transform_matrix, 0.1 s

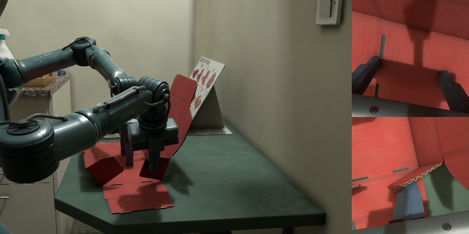R 531 -120 857, 4 34 -94, 98 15 10, 0. L 464 77 815, 1 0 -100, 15 -99 0, 91. Base. Camera 467 -985 1185, 13 96 -23, 99 -13 1
right matrix: -0.171 0.984 0.044 0.531 0.930 0.147 0.336 -0.120 0.324 0.099 -0.941 0.857; gripper: 0.000
left matrix: 0.989 0.148 0.006 0.464 0.148 -0.989 0.001 0.077 0.006 0.000 -1.000 0.815; gripper: 0.091
base: 0.000 0.000 0.000

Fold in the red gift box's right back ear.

right matrix: -0.187 0.974 0.130 0.519 0.955 0.150 0.255 -0.087 0.229 0.172 -0.958 0.857
left matrix: 0.989 0.145 0.003 0.463 0.145 -0.989 0.004 0.079 0.003 -0.003 -1.000 0.806; gripper: 0.092
